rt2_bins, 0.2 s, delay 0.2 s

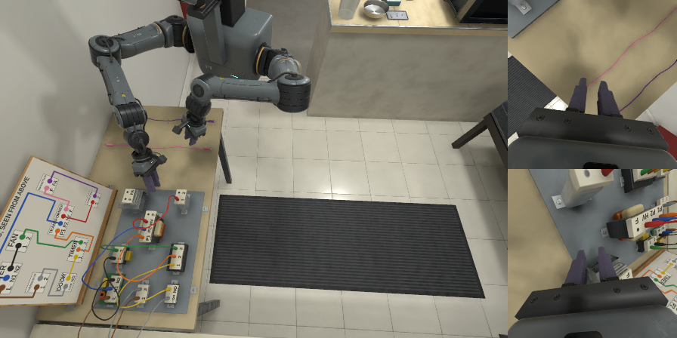R 664 0 92, 45 30 -84, 84 20 51, 24. L 431 31 124, 21 -29 -93, -45 -88 18, 23. Base. Camera 816 518 986, -39 -20 -90, -44 90 -1

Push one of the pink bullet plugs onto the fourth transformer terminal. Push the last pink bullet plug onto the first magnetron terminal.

0 123 101 121 108 132 133 190 119 124 122 137 143 106 191 128 128 128
